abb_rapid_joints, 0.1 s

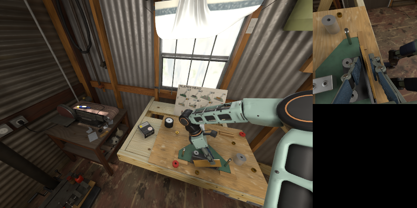R joints 9 49 56 112 -62 88 -29, 403 79 109, -1 -62 -79, -95 -24 20, 24. Torso joints 414. Base. Camera -5 181 690, 69 43 -58, 53 -85 0
MoveAbsJ [9.2,48.5,56.5,112.3,-61.7,88.2,-28.5], vmax, fine, tool0;
g_MoveTo 24.1;
Set_torso [413.9];
Set_base [0.0,0.0,0.0];

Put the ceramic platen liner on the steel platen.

MoveAbsJ [9.2,48.4,56.5,112.6,-61.8,88.1,-28.6], vmax, fine, tool0;
g_MoveTo 0.9;
